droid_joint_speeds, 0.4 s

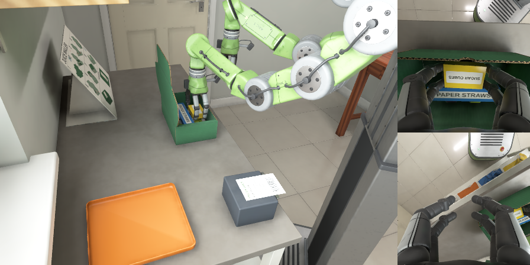R joints 14 -31 85 61 114 154 8, 431 -286 1010, 0 0 -100, -3 100 0, 30, tips 19 -23 147, 18 23 146, -18 23 147, -18 -23 147. L joints -35 32 8 63 133 131 112, 515 -111 917, -1 0 -100, -56 83 1, 70, tips 19 44 147, 18 -41 146, -18 -43 147, -18 43 147. Torso joints 793. Base. Camera 276 806 1506, 19 -78 -59, -96 -26 3

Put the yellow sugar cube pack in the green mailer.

[0.00, 0.00, 0.00, 0.00, 0.00, 0.00, 0.00, 0.76, 0.000, 0.000, 0.000, 0.000, 0.000, 0.000, 0.000, 0.000, 0.000, 0.000, 0.000, 0.000, 0.00, 0.00, -0.01, -0.01, 0.02, -0.03, 0.02, 0.56, 0.000, 0.000, 0.000, 0.000, 0.000, 0.000, 0.000, 0.000, 0.000, 0.000, 0.000, 0.000, 0.000, 0.000, 0.000, 0.000]
